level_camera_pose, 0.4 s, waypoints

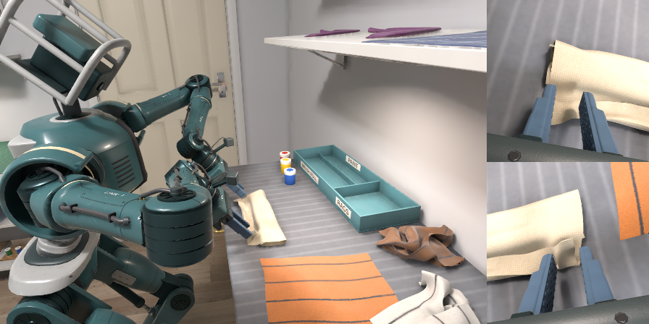R -29 453 648, 62 78 9, 13 1 -99, 26. L -43 452 851, 62 78 8, 14 -1 -99, 26. Base. Camera 498, -3 39 92, 100 7 0
R493613412562578509513501401026 L489613463562578508514499401026 B500500500

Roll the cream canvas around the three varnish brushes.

R493613410560579509513501401038 L488613465560580508514499401038
